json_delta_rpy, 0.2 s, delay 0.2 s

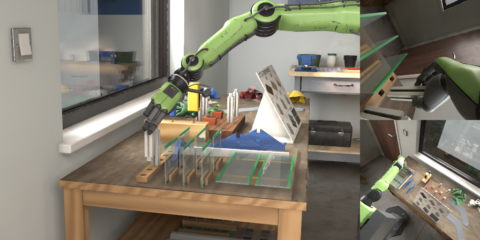R 346 -820 151, -5 -57 -82, 100 -8 0, 20, tips 15 29 124, 24 64 125, 7 64 125, -10 41 58. Base. Camera 1718 -486 451, -97 -17 -19, -18 98 0

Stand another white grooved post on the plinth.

{"arm": {"position": {"x": -0.6, "y": 0.4, "z": 19.7}, "grip": 0.05}}
